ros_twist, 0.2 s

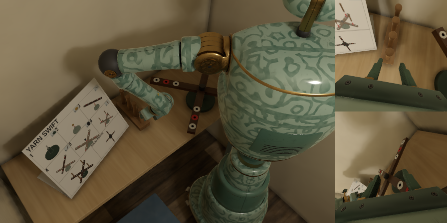R 319 46 166, 57 79 -23, 49 -55 -68, 62. L 147 468 121, 39 37 -85, 68 -73 -1, 46. Base. Camera -690 325 1261, 60 4 -80, 7 -100 0

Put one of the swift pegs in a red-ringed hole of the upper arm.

right_twist: {linear: {x: 0.000, y: 0.000, z: 0.000}, angular: {x: 0.00, y: 0.00, z: 0.00}}
right_gripper: {position: 0.062}
left_twist: {linear: {x: -0.007, y: 0.035, z: -0.006}, angular: {x: -0.05, y: -0.04, z: 0.17}}
left_gripper: {position: 0.046}
cmd_vel: {linear: {x: 0.000, y: 0.000}, angular: {z: 0.00}}
